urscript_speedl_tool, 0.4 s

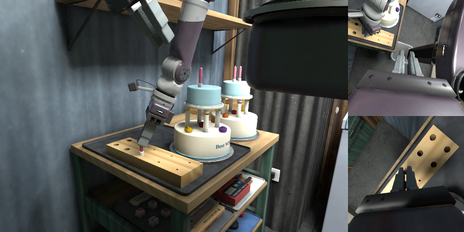R -85 241 645, -41 91 -6, -14 0 99, 9. L -23 -32 465, 53 80 30, 76 -29 -57, 14. Base. Camera 323, 0 25 97, 100 -2 0

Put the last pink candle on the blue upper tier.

speedl(in_tool([0.022, 0.000, -0.050, 0.00, 0.00, 0.00]), a=5) # right
rq_move(236) # right
speedl(in_tool([0.000, 0.000, 0.000, 0.00, 0.00, 0.00]), a=5) # left
rq_move(217) # left
set_base([0.000, 0.000, 0.000])
